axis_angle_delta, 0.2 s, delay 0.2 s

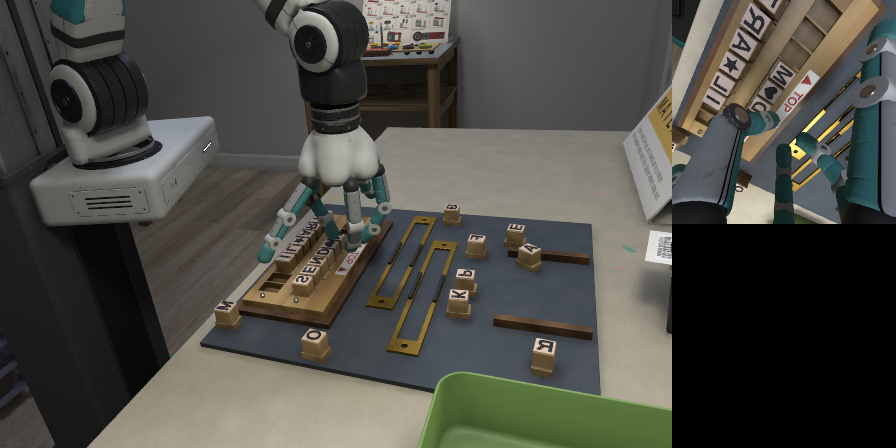R 452 -194 75, -2 3 -100, 83 -56 -3, 28, tips 0 -22 147, 107 -35 134, 13 18 146, -13 17 147, -112 -37 130. Base. Camera 523 -822 408, -12 89 -45, 99 8 -10

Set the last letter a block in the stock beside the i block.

position: 11.4 0.5 -0.1; rotation: -0.68 0.37 0.63 2.8; gripper: 2.8; thumb: 0.0 0.0 0.0; index: 0.4 -0.1 -0.4; middle: 0.0 0.0 0.0; ring: 0.0 0.0 0.0; little: 0.0 0.0 0.0
base: 0.0 0.0 0.0
